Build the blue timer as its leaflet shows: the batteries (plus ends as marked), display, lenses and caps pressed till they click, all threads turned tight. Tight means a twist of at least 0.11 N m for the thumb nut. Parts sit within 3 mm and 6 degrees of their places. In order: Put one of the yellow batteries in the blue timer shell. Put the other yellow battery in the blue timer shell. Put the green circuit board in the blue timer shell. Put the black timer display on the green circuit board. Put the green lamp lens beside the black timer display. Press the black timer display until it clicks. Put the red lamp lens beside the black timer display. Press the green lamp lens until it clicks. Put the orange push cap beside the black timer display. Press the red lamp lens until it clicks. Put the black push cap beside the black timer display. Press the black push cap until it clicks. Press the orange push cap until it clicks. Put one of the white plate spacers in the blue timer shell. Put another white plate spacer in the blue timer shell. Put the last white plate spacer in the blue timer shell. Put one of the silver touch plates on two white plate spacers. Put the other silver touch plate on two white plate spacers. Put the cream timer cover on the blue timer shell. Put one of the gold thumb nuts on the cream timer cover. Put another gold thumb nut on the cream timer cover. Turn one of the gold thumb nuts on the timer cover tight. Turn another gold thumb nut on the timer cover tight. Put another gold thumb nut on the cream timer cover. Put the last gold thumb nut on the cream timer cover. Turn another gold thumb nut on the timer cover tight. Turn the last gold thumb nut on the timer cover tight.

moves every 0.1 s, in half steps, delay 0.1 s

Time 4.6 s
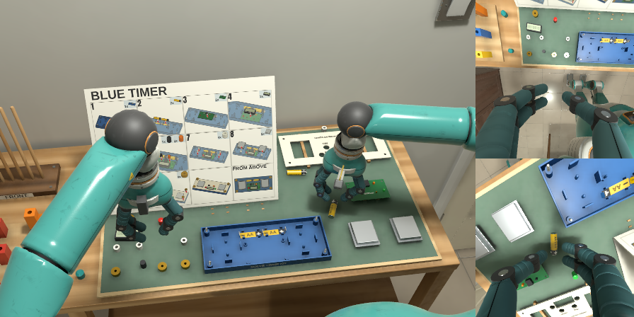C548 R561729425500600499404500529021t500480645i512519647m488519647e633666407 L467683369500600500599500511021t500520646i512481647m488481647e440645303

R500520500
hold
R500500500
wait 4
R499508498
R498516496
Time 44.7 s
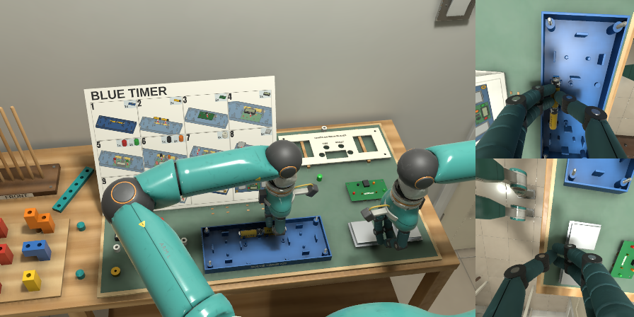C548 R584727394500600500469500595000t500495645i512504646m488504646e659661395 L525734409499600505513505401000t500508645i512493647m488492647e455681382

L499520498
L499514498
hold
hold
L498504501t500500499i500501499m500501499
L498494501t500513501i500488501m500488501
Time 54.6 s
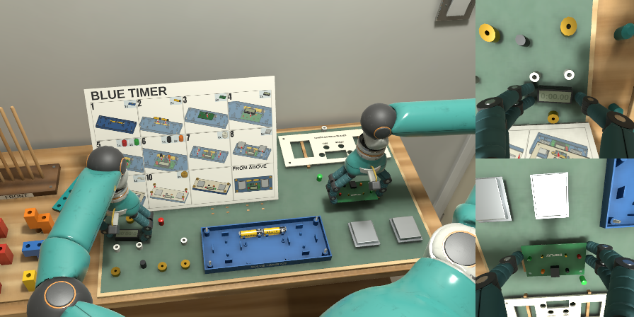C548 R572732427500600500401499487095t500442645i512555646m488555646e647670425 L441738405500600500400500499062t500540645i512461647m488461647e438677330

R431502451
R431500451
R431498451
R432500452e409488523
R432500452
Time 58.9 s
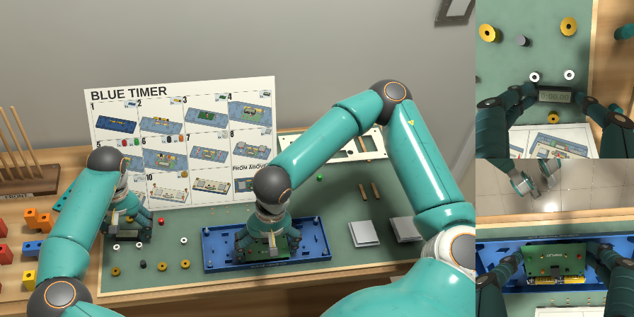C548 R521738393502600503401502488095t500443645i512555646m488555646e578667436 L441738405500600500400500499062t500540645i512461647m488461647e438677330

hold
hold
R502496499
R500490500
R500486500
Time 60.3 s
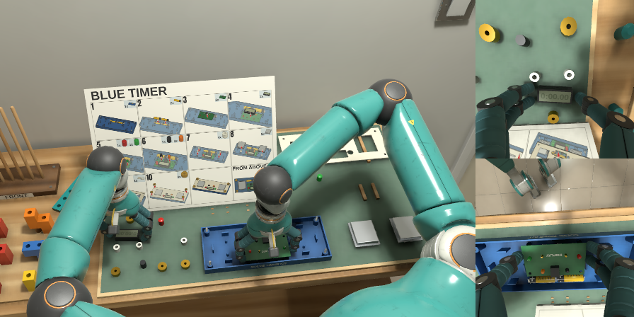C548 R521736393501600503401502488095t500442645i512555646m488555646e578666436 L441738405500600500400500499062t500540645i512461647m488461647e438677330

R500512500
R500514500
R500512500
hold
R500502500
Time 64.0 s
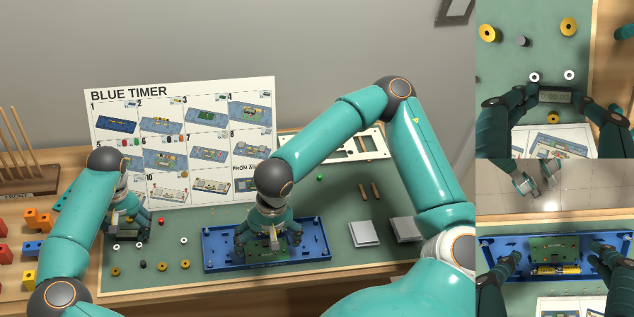C548 R521731393501600503401502487103t500439645i512560646m488559646e579663435 L441738405500600500400500499050t500534645i512467646m488467647e438677330

Ri500499500
hold
hold
R508500512t500509500i500493500m500491500 L500486500
R518500529t500512500i500488500m500487500 L502470499503506501500
R534500555500498500500t500511500i500488500m500487500 L511456499503528501500
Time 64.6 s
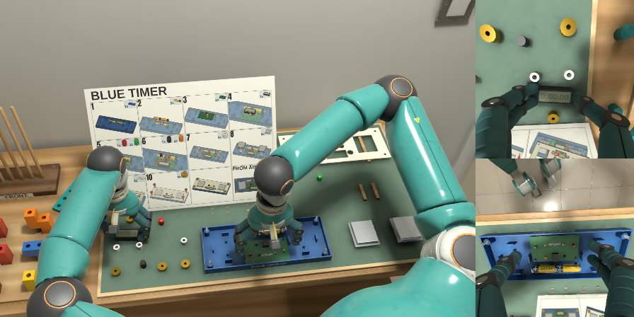C548 R521730394501600503401502487100t500441645i512558647m488558646e580663435 L441737405500600500400500499049t500534645i512467647m488467647e438677330

R549500577499496503500t500507500i500488500m500487500e590508518 L525454497500552500500
R561500593497496504500t500504500i500488500m500487500e611512515 L554468493498574501500
R565500602498494501500t500504500i500488500m500488500e614516509 L579486490499588503500
R566500604498494501500t500506500i500488500m500488500e607516498 L593496487501598502500
R565500602499494503500t500508500i500488500m500488500e601514490 L599498485500604500500
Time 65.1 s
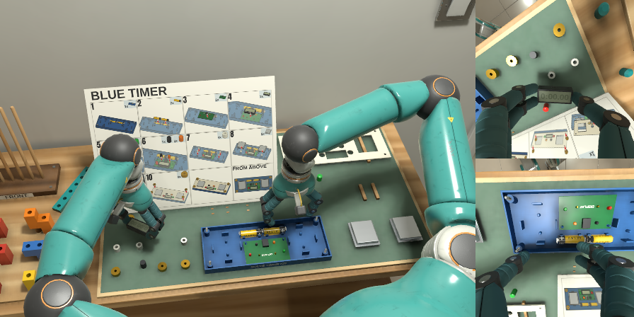C548 R535730415500600502401500483069t500453645i512540647m488538646e605667439 L452728403499600501414499551049t500534645i512467647m488467647e439673329

R565500602499494503500t500509500i500488500m500488500e593514486 L603498485500606500500
R564500600499494503500t500512500i500488500m500488500e576512482 L603500485498606501500
R556500587499494503500t500512500i500489500m500494500e559510484 L601502486498606501500
R543504568t500512500i500495500m500495500e541508488 L601500484500606500500
R526514541500498500500t500512500i500496500m500496500e519504493 L601500484500606500500
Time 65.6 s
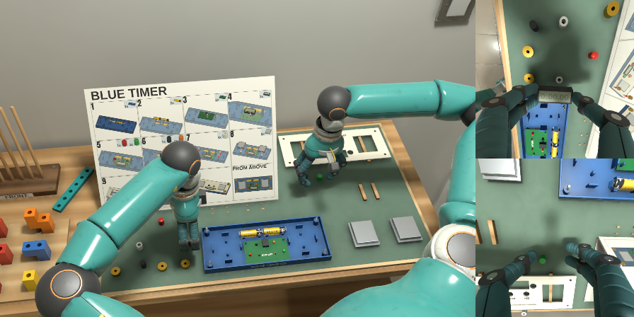C548 R551730440497600499402497479042t500465645i512524647m488523646e629670435 L477728399499600501487499599049t500534645i512467647m488467647e442673335

R513522518t500501500m500499500 L601500484498606501500
R503514507t500503499i500494499m500495499 L601498486498606501500
Rt500505500i500499500m500499500 L601500486498604501500e543500549
R500500500t500505499i500498499m500498499 L593502486498596501500
Rt500501500i500501500m500501500 L578504488500582500500
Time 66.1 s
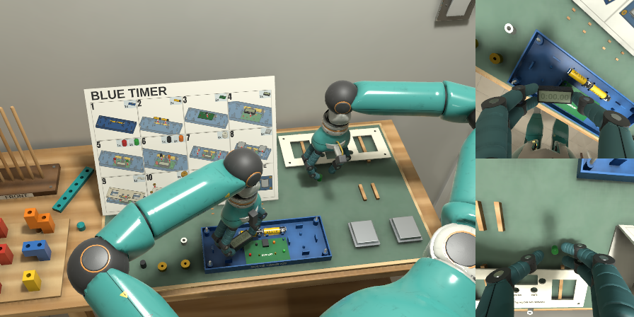C548 R556733448497600499403496477024t500476645i512517646m488518646e632671434 L508728395498600501583502556049t500534645i512467647m488467647e451674347

Rt500500501i500499500m500499500 L551514492500554500500
Rt500503500i500498500m500497500 L524522495500528500500
Rt500500501i500501500m500501500 L508516498499512498500
Rt500504499i500498500m500498500
Rt500501500i500502500m500502500 L500500500
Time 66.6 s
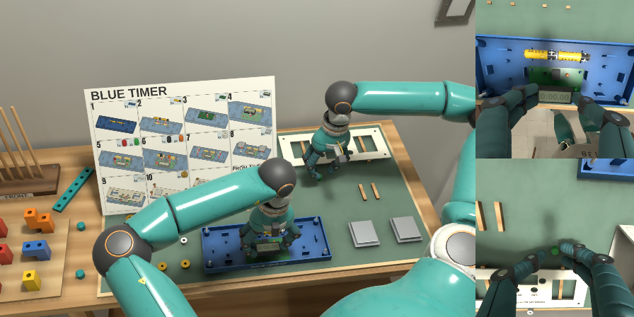C548 R556733448497600499403497477019t500480645i512516646m488516646e632671434 L520731392497600501599502513049t500534645i512467647m488467647e458676353

Rt500501500m500502501
hold
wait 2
R500508500 L500508500
R500516500 L500516500498498501500
R500522500 L500518500
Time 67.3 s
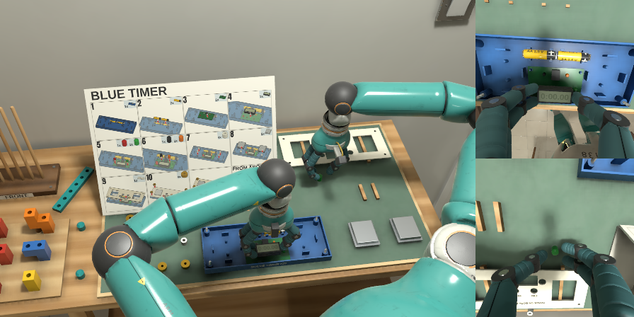C548 R556735448497600499403497477021t500480645i512518646m488519647e632671434 L520732392498600501599502513049t500534645i512467647m488467647e457677353

R500524500 L498514501
R500522500
R500518500 L500502500
R500512500
hold
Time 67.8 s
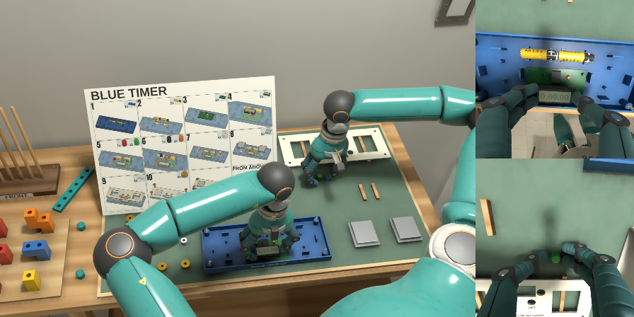C548 R557740448497600499403497477020t500481645i512518646m488519647e631673435 L520735393498600500599502514049t500534645i512467647m488467647e457678354

hold
R498500501t500504500i500496500m500495500 Lt500495499i500504499m500504499
R498498501 L500500500t500501500i500501500m500501500
Rt500505500i500496500m500494500 L500498500t500502500i500498500m500498500
R500498500t500504500i500496500m500495499 L500496500t500503500i500497500m500497500
Rt500501500i500499500m500498499 L500488500t500503500i500496500m500496500
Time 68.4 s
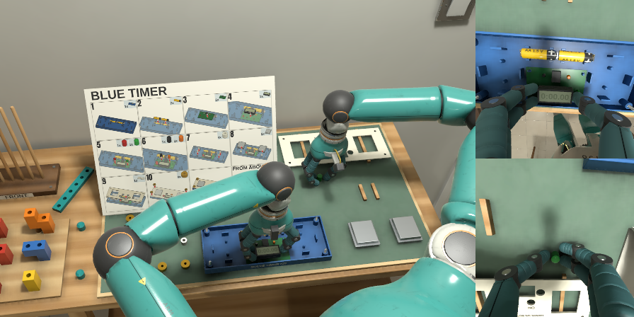C548 R556740448497600499403497477012t500485645i512515646m488514647e631673435 L520734393498600500599502514053t500536645i512466647m488466647e457678354

Rt500504499i500497500m500496499 L498482501t500503500i500496500m500496500
Rt500501500i500500501m500499500 L491484500
Rt500504499i500498499m500497499 L483490497501500502500
Ri500498499 L467494496500500504500
Rt500504499i500497499m500496499 L457498493499500507500
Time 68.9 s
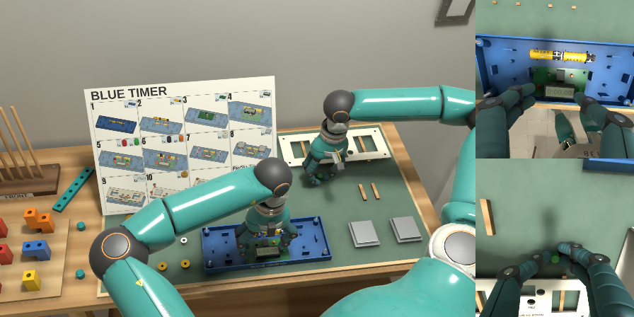C548 R556740448497600499403496477008t500487645i512512646m488512646e631673435 L517731392497600500599503514059t500539645i512462647m488462647e456676352

L462500494499500507500
L474500497499500507500
Rm500495498 L487502500
Ri500499500m500494498 L498506501
L500510500
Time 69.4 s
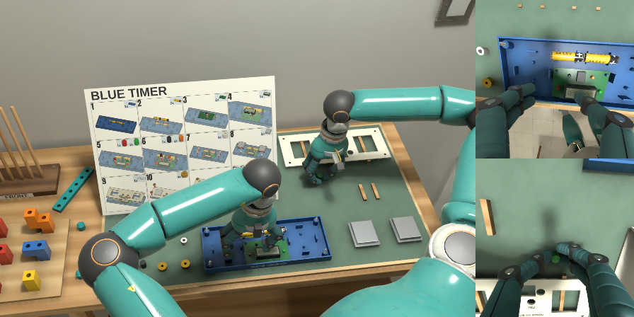C548 R556740448497600499403496477006t500488645i512510646m488512647e631673435 L510731391491600500599509514060t500539645i512462647m488462647e453675349

L501512497
L501514497
L499520498
L499524498t500502501
L498528496
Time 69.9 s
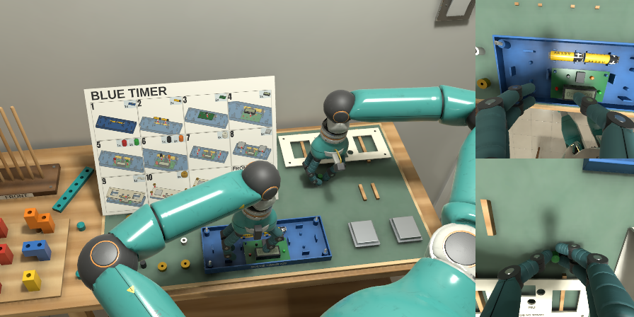C548 R557740447497600499403496477005t500488645i512509646m488512647e631673435 L510732391493600501599507514058t500537644i512462647m488462647e453677349

Lt500504502
hold
Lt500505503
Lt500506503
hold
Lt500507502
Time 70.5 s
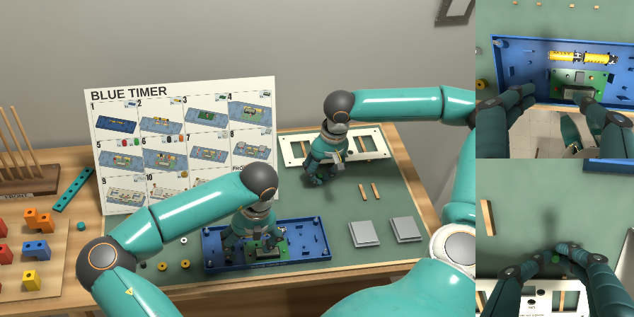C548 R556740447497600499403496477005t500488645i512509646m488512647e631673435 L510732391495600501599505514057t500536645i512462647m488462647e452677348

Lt500508502
R499500503
Lt500508502
Lt500509502
hold
Lt500510502
R499494503 L499520498t500494501i500508500m500508500
R499482503 L497508499t500489501i500512500m500512500
R497468499500490500500 L496494502t500489500i500512500m500512500
R496456491500472500500e499494498 L491482504t500488500i500512500m500512500e507478501
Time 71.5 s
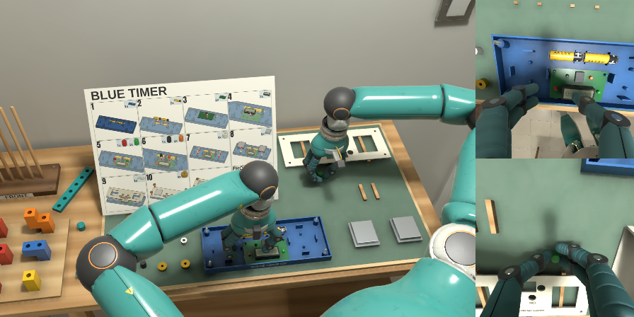C548 R556737448497600499403496476005t500488645i512509646m488512647e631672435 L510732391494600500599506514047t500533646i512469647m488469647e452677348

R487460473500454500500e491488500 L476478511500496504500t500497500i500501500m500502500
R476474449500442500500 L456488518501484502500t500495499i500504499m500504499
R464488427499428498500 L433498531500470500500t500496500i500504500m500504500
R456498410499414498500 L409502542500460500500t500494500m500505500
R453502398499406498500 L397502548502454499500i500504500m500505500
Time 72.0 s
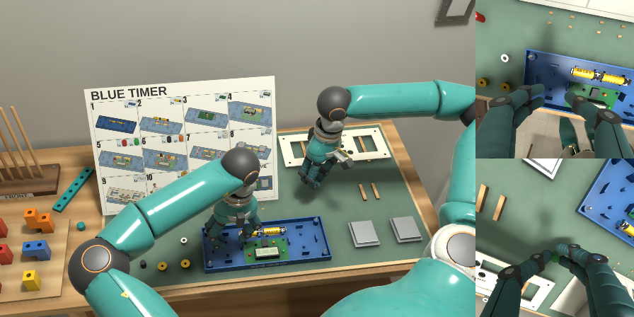C548 R550729435498600497429497429005t500488645i512509646m488512647e627670436 L498729397492600498595508530028t500523645i512477646m488478647e450675346

R451502395500402500500e428494516 L392502548502452499500t500498500i500501500m500502500
R451500395498402501500e417492512 L392500548503450501500t500495498i500504499m500504499
R452500397497402499500e408496510 L393500550503450501500t500499500i500502500m500501500
R456502406497412499500e408500506 L402502546502456499500
R464502422498426501500e420500500 L420502537502464499500t500502501
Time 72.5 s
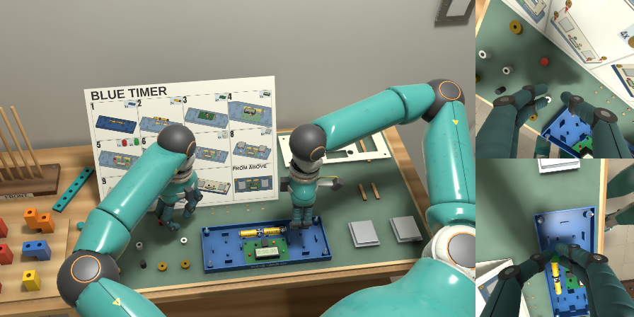C548 R536729406502600496514496401005t500488645i512509646m488512647e606669440 L469729410495600497572506569019t500518645i512482646m488482646e446677342

R475508446498448501500 L446508525503476501500
R486516469498472501500 L471516514503486501500
R494518487498490501500 L487518506
hold
L501502502
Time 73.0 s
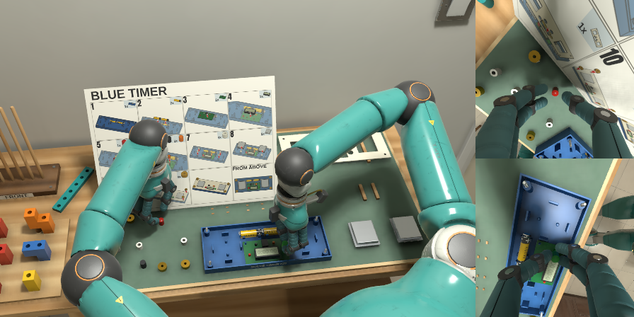C548 R531732396503600496546495411005t500488645i512509646m488512647e592671440 L458732415496600497559505580021t500519646i512481646m488482647e447679343

hold
hold
hold
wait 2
R498510501 L502508499
R497518499 L502516499
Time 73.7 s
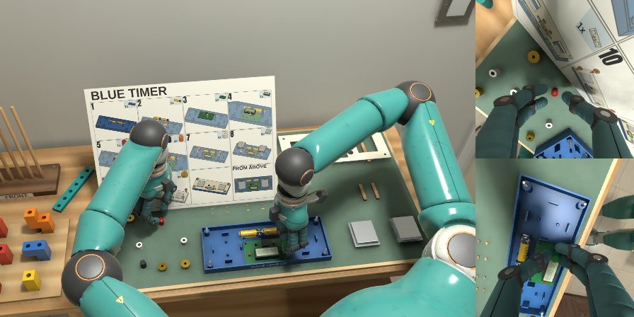C548 R531732396503600496546495411005t500488645i512509646m488512647e592671440 L458732415496600497560505580021t500519646i512481646m488482647e447679343

R499520498 L500524500
R500518500 L499526498
L499524498498500501500
L500518500
R500500500
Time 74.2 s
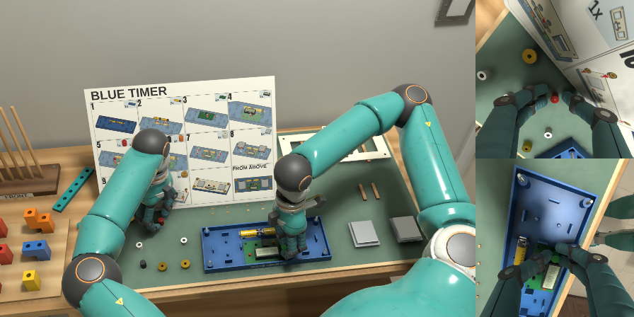C548 R531737396503600496546495411005t500488645i512509646m488512647e591673440 L458738415496600497560505580021t500519646i512481646m488482647e446682343

L500506500
hold
hold
Rt500501500m500497499 L499500498t500496500i500505500m500505500
R500498500t500501500m500499500 L499498498
Rt500498500i500502500m500502500 L500496500i500505500m500505500
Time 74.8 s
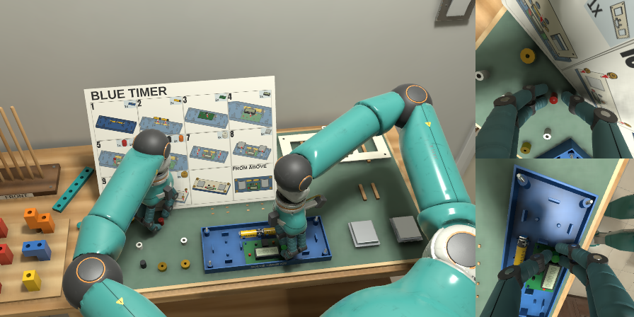C548 R531737396503600496546495411005t500488645i512509646m488512647e591673440 L458738415496600497560505580019t500518645i512482647m488482647e446682344

R500496500t500497500i500503500m500503500 Li500502500m500502500
R500488500i500504500m500503500 Lt500497499i500502499m500503499
R499480498 Lt500498500i500503500m500503500
R501480493t500499500i500503501 Li500502500m500502500
R502484486t500499500 Lt500498499i500502499m500503499
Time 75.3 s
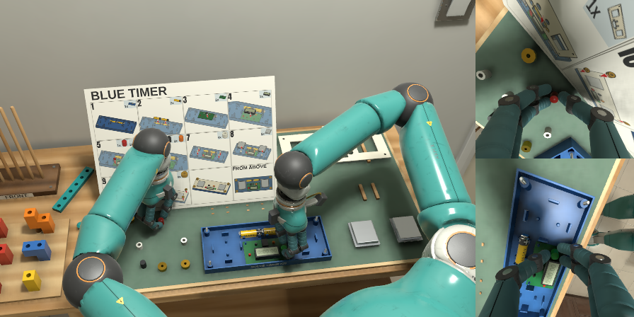C548 R531734396503600496546495411012t500485646i512512646m488515647e591672440 L458737415496600497560505580009t500513645i512487646m488487646e447682344

R504490480497500499500i500502501
R503496479496500497500 Lt500497499i500502499m500503499
Li500501500
R500500496i500501500 Lt500498500
hold
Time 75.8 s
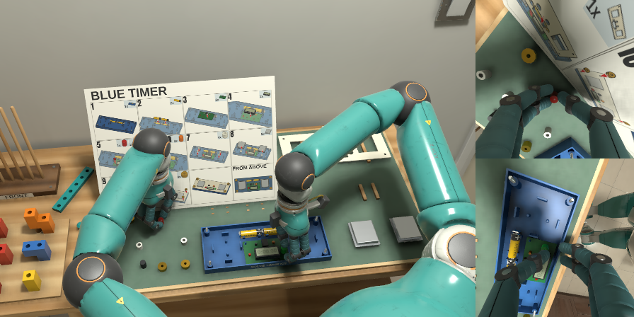C548 R532732391504600494546493411014t500484646i512514647m488515647e589671439 L458737415496600497560505580006t500513645i512490645m488488646e447682344

hold
hold
hold
Lt500498499m500503499
Li500501500
hold
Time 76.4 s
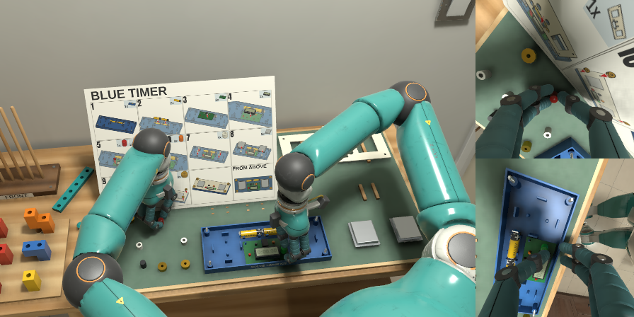C548 R532731391504600494546493411014t500484646i512515647m488515647e589671439 L458737415496600497560505580006t500512645i512490645m488488647e447682344

hold
Lm500504499
Lt500498499
hold
Lt500497499
hold
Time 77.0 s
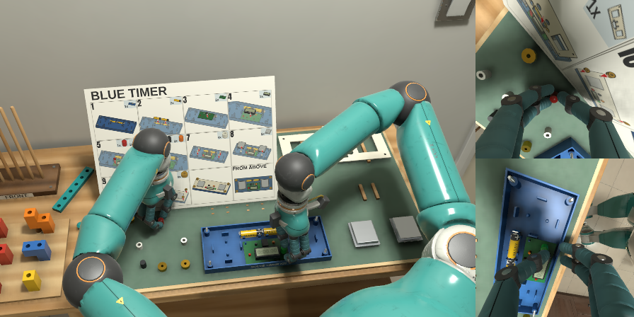C548 R532731391504600494546493411014t500484646i512515647m488515647e589671439 L458737415496600497560505580005t500512645i512491645m488488647e447682344

hold
R502502499
R502506499
R501510502
R501512502
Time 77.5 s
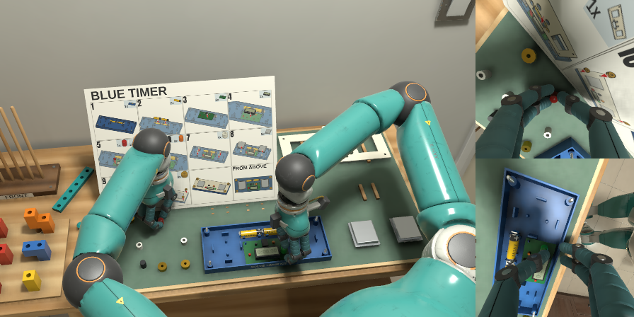C548 R532732391504600494546493411014t500484646i512515647m488515647e589671440 L458737415496600497560505580005t500512645i512491645m488488647e447682344

R501514502e500502500
R501518502e501504502
R501522502t500497502e499510503
R502526499t500494503e497514504 L498502501
R504524498496498497500t500492504e496512502
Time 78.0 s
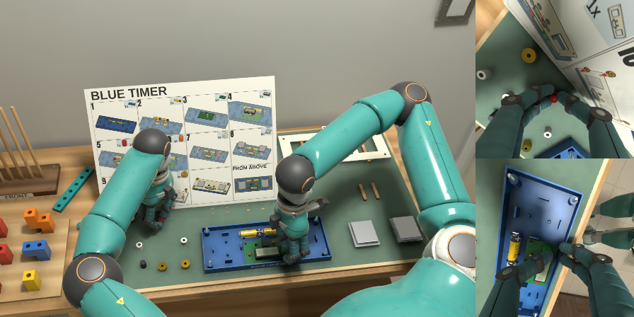C548 R532734392503600495546494411008t500490642i512515647m488515647e590671440 L458737415496600497560505580005t500512645i512491645m488488647e447682344

Rt500490505
Rt500488505
Rt500487506
Rt500486506
R504524498t500485507
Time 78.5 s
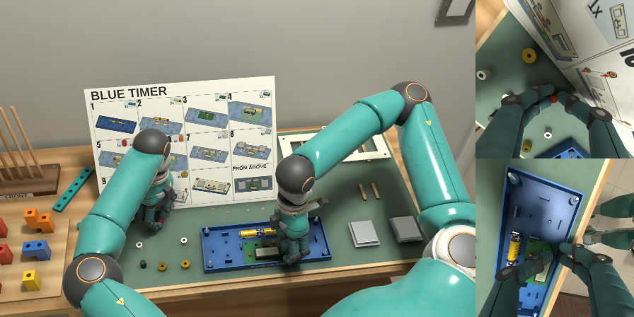C548 R532734392503600495546494412009t500489642i512515647m488515647e590671440 L458737415496600497560505580005t500512645i512491645m488488647e446682344

R504528500t500484507
R504534503t500483507
Rt500482507
Rt500480508
Rt500478508
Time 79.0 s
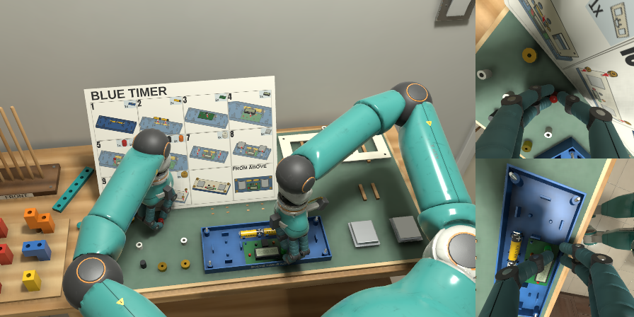C548 R531734392502600495546495412008t500490642i512515647m488515647e590671440 L458737415495600497560505580005t500512645i512491645m488488647e446682344

Rt500477509
R506528499t500474509i500501500m500501500 L499498503
R505510496t500473509 L499486503
R504490494498502496500t500473508 L501470502
R504478505505506502500t500476505 L512458497500498500500
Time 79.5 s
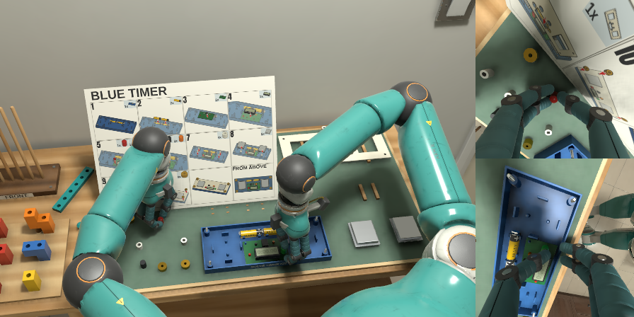C548 R532733391503600495546494412016t500482647i512516647m488516647e590671440 L458735415496600497560505580005t500512645i512491645m488488647e447682344

R507468515510514507500t500494500 L530456488500494500500
R514456529508534507500t500513496 L561472474499494498500
R518454544501558506500t500518496e561472494 L587488464499492498500
R524464566496578506500t500514496e580484496 L603498456499490498500t500498500m500505498e502484495
R529478581495590504500e583494494 L615500453500490500500
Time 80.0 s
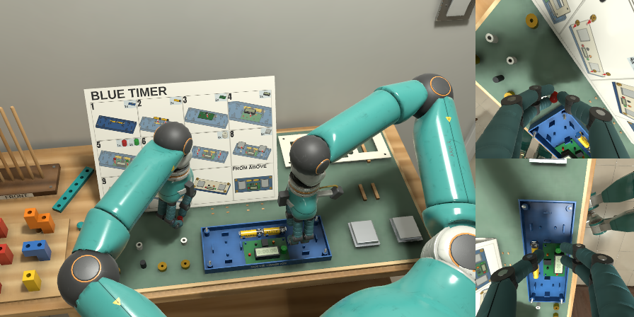C548 R535723400497600500514500401021t500478647i512516647m488516647e599665438 L474728408496600497555505584005t500512645i512491645m488488647e446677342

R530488588495596503500e581500493 L620500449499490498500
R526490589495596503500e566504491 L616502450499490498500
R522492589494596505500e557506489 L601500457499492498500
R516492587492596506500e549506491 L583502466499494498500
R508490583490594507500e534506493 L553510477499494498500
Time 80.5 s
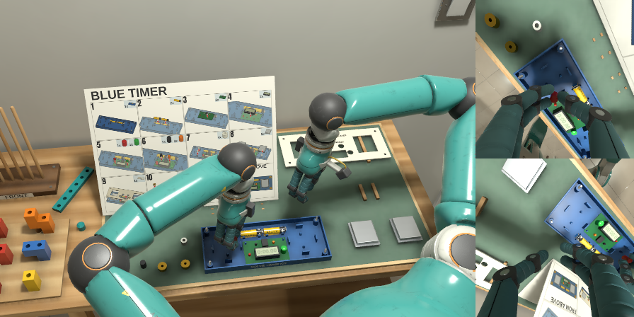C548 R542719424492600498430493429017t500482646i512516647m488516647e619665436 L503728396496600497548504588005t500512645i512491645m488489646e450673346

R501490577489594510500e530504493 L525518488
R500492571484592514500e532506492 L509518496
R499488569481590520500e537508489
R499490569476590524500e539510489
R498490567471588527500e538508487
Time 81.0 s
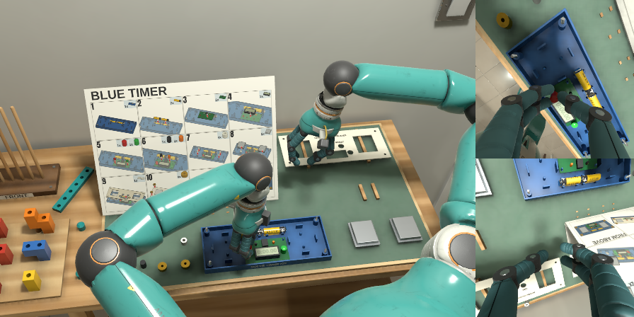C548 R543716442479598496402479502017t500482646i512516647m488516647e629667434 L509731393497600497546504589005t500512645i512491645m488489646e453673348

R497490565465584529500e536510488
R496492568460580532500
R491494570453574535500 L500500500
R484494569448568540500
R475496569443562544500
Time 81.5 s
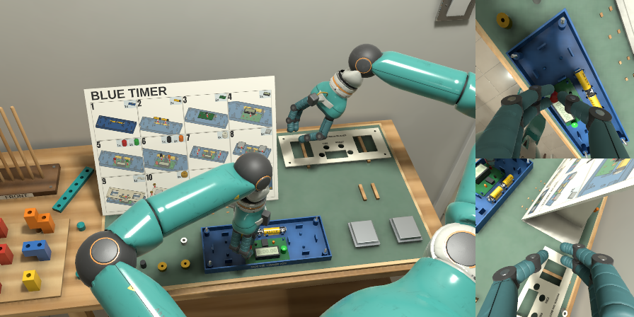C548 R540714463443582491449474582017t500482646i512516647m488516647e637670431 L509731393497600497546504589005t500512645i512491645m488489646e453673348

R463496563441554548500
R442494551442546540500 Lt500496499i500501500
R424494535445538530500
R414492520456528518500
R419492511464522508500e446524525
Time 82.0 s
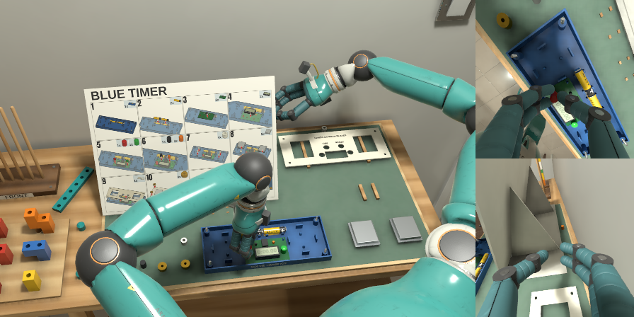C548 R525711477415550488496516599017t500482646i512516647m488516647e633677435 L509731393497600497546504589005t500512645i512492645m488489646e453673348

R440492504477516502500e463518515 Lt500498499m500504499
R465496501487510501500e476514511 Li500499500m500503499
R484494499e491506504 Lt500499499
Re498500501 Li500499501
R500502500499500498500
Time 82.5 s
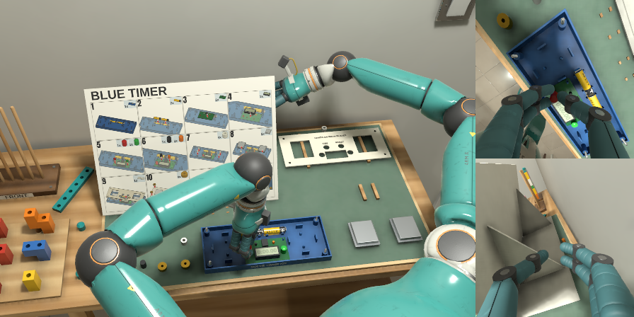C548 R513710478412546489505531595017t500482646i512516647m488516647e624681439 L509731393497600497546504589005t500512645i512491645m488488647e453673348

R500500500 Lt500497499i500501500m500505499
R500500500500500500500
Lt500496498
Lt500496499
Lt500497499m500504498
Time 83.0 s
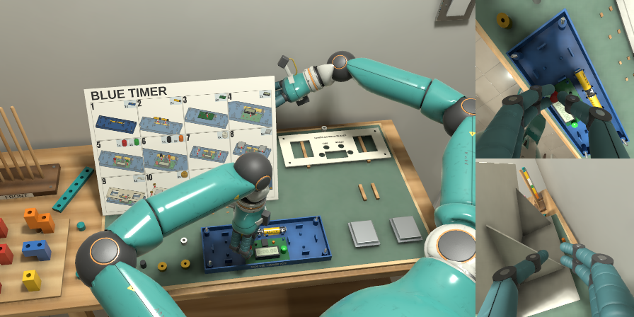C548 R513710478412547489505532595017t500482646i512516647m488516647e624681439 L509731393497600497546504589005t500512645i512492646m488489647e453673348

Lt500498500
Li500499500m500503498
R497500499 Lt500499500m500503499
R488500499496504500500 L501504497
R476498500489508501500e485512507 L503508496
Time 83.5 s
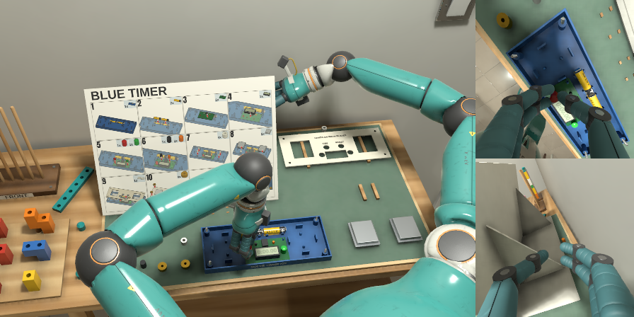C548 R512710478412547490506532595017t500482646i512516647m488516647e624681439 L509731393497600497546504589006t500512646i512491646m488488647e453673348

R454496501485512500500e469516510 L503512496m500503499
R436496501480518500500e459514512 L502514499
R430506497483520501500e456510510 L500516500t500499499
R432516496487520501500 L500512500m500502499
R439522493493514499500
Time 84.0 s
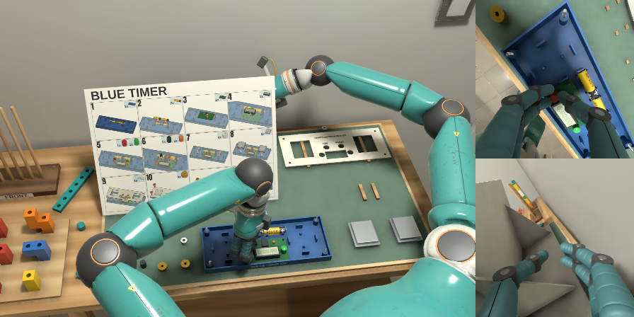C548 R498710478411545496519546587017t500482646i512516647m488516647e615684442 L509734393497600497546504589006t500513646i512491646m488488647e453675348

R447522491499504498500 L500504500t500498499m500503499
R463512491508488498500 Lt500496499i500501500m500504499
R477506489516476497500
R484502490520470495500 Lt500497499
R486502489522470496500
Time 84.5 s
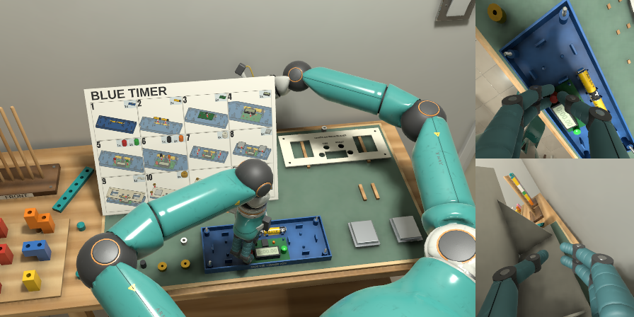C548 R487714475412547491512540591017t500482646i512516647m488516647e603687443 L509735393497600497546504589005t500512645i512491646m488488647e452675348

R485506492525474497500
R487508495528476498500
R486510498529478500500
R487514500529480500500
R489518501530480499500
